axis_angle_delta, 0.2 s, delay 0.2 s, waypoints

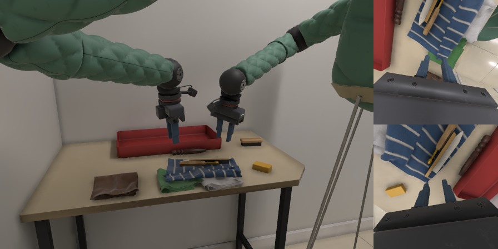R 554 1 107, 19 -6 -98, 96 22 18, 32. L 584 211 143, 8 -14 -99, -95 30 -12, 30. Base. Camera -55 697 417, 73 -62 -28, -65 -76 0

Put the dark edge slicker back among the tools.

right position: 1.5 -0.3 -0.5; rotation: 0.16 0.00 -0.99 6.6
left position: 0.0 0.0 0.0
base: 0.0 0.0 0.0
